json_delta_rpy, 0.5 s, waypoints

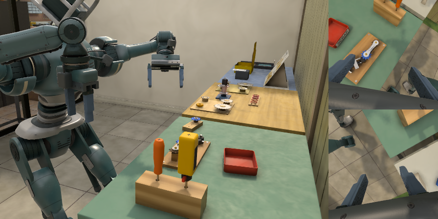R 459 -254 265, 0 1 -100, 100 -5 0, 65. L 416 184 260, 40 -50 -77, -77 -63 0, 110. Base. Camera 1045 -692 516, -56 77 -32, 81 59 2

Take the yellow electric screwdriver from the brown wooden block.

{"right": {"position": {"x": 0.4, "y": 0.9, "z": -0.5}, "rotation": {"roll": 0.0, "pitch": 0.1, "yaw": 0.0}}, "left": {"position": {"x": 0.7, "y": 0.5, "z": -0.6}, "rotation": {"roll": 0.0, "pitch": 0.1, "yaw": 0.0}}, "base": {"forward": 134.9, "left": -12.8, "turn_left": 11.8}}
